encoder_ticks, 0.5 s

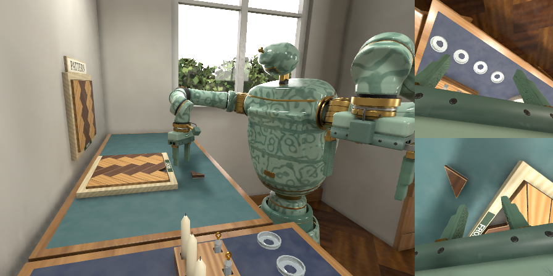R joints 112 36 -100 104 -116 100 -78, 517 -153 80, 0 0 -100, 92 39 0, 58. L joints 120 73 -86 94 152 -142 78, 482 456 213, -1 0 -100, 0 100 0, 110. Torso joints 211. Base. Camera 949 612 378, -57 -79 -23, -81 58 3
3321,2463,910,3226,727,3186,1166,58,3416,2876,1074,3115,3777,431,2936,110,211,0,0,2048

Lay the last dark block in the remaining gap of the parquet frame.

3289,2480,920,3362,693,3170,1312,58,3416,2876,1074,3116,3777,431,2937,110,211,0,0,2048
